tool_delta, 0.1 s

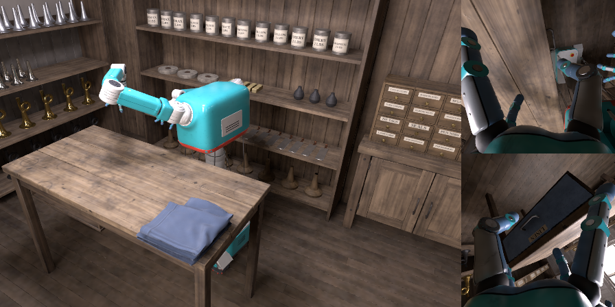R -377 940 1951, -32 76 -56, -39 -64 -66, 81, tips 0 -47 123, 94 0 110, 0 47 123, -92 0 112. L -579 755 1789, 1 100 0, 0 0 100, 79, tips 0 46 123, 96 0 108, 0 -46 123, -96 0 108. Base. Camera 1774, 2 50 86, 100 -3 0

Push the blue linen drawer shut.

done
